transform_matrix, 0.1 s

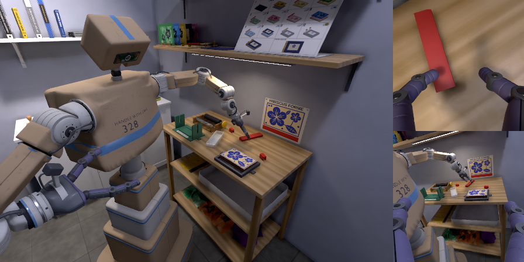R 263 -320 336, 20 98 -7, 95 -22 -24, 126, tips 0 -74 146, 0 74 147. L 499 493 65, 49 25 -84, 47 -88 1, 55, tips 0 37 146, 0 -35 147. Base. Camera 597 -592 634, -33 82 -46, 93 37 -1
right matrix: 0.254 0.946 0.204 0.263 0.016 -0.215 0.976 -0.320 0.967 -0.244 -0.070 0.336; gripper: 0.126; thumb: 0.000 -0.074 0.146; index: 0.000 0.074 0.147
left matrix: 0.738 0.468 0.486 0.499 0.396 -0.884 0.250 0.493 0.546 0.008 -0.838 0.065; gripper: 0.055; thumb: 0.000 0.037 0.146; index: 0.000 -0.035 0.147
base: 0.000 0.000 0.000

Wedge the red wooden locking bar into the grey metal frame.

right matrix: 0.256 0.945 0.204 0.263 0.015 -0.214 0.977 -0.320 0.967 -0.247 -0.069 0.335
left matrix: 0.657 0.607 0.447 0.515 0.502 -0.795 0.341 0.532 0.562 0.000 -0.827 0.063; gripper: 0.056; index: 0.000 -0.036 0.147
